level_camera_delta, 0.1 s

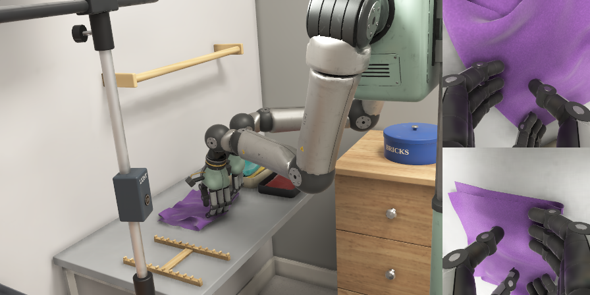R -59 605 1425, -36 92 12, 86 38 -35, 30, tips 0 -25 145, 23 23 147, 0 23 146, -23 23 146. L -89 608 1327, -19 96 20, -52 -28 81, 30, tips 0 25 145, 23 -23 147, 0 -23 147, -23 -24 147. Base. Camera 1393, -3 31 95, 100 9 0

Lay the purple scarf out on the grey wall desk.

R499501499500500500501t500500500i500500500m500500500r500500500 L500503499500500500501t500501500i500500500m500500500r500493501 B500500500
